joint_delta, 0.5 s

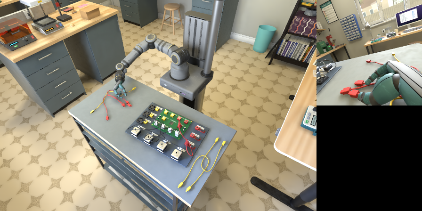R joints -79 -83 -106 99 -9 39 -18, 478 -163 891, 18 87 -45, 98 -20 0, 11, tips 12 23 105, 13 56 105, 5 37 62. Torso joints 507. Base. Camera 1014 614 1758, -51 -45 -73, -62 78 -5

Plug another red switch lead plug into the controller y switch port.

R480526454523573465425501t500500500i500500500 T499 B500500500
